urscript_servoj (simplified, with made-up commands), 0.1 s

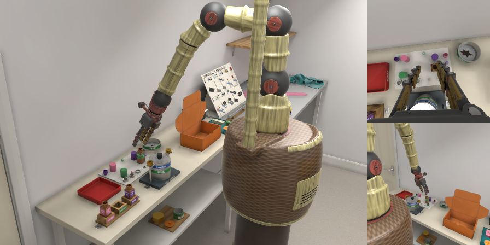R joints -31 3 75 76 -107 6 -57, 555 279 138, 46 15 -88, 23 -97 -4, 48. Torso joints 375. Base. Camera -751 1131 913, 69 -60 -40, -65 -76 1
servoj([-0.5381, 0.0519, 1.3008, 1.3301, -1.8649, 0.1134, -0.9864])
rq_move(162)
set_torso([0.375])
set_base([0.000, 0.000, 0.0000])

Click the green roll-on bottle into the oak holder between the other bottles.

servoj([-0.5002, 0.0064, 1.4835, 1.1695, -1.9724, 0.1113, -0.9887])
set_base([0.000, 0.000, -0.0001])
